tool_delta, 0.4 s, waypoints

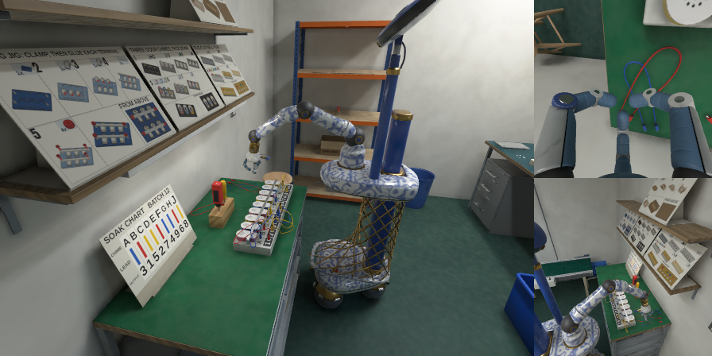R -92 736 1627, -8 97 22, -66 11 -75, 20, tips 0 -18 133, 15 9 132, -16 9 132. Base. Camera 837, 0 43 90, 100 0 0

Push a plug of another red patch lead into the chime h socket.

R500501500500500500501t500500500i500500501m500500500 B511454499
